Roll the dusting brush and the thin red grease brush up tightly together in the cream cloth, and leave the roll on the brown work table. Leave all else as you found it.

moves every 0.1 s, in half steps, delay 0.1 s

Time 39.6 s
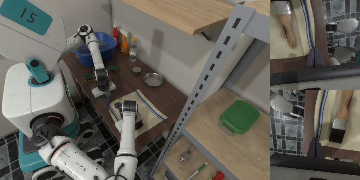C546 R500688339500600500581500559002e494619264 L463688389500600499419500442002e433601455

R536452526485502506500e527464564 L538454532487502509500
R542464531479502508500 L544466537482502513500
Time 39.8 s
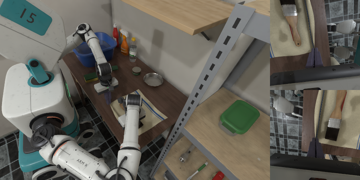C546 R504682341497600495582505558002e496617268 L467682391498600496419496442002e431600457

R546480536477502509500 L550480538479502513500
R550496538475502510500 L554494540481502511500
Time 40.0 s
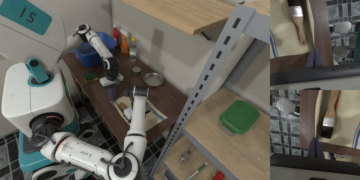C546 R509679345493599487582513556002e499613277 L472679396493599488419487443002e429602460

R552510537477502509500 L553508538482502513500
R548520535479502508500 L549520536482500513500
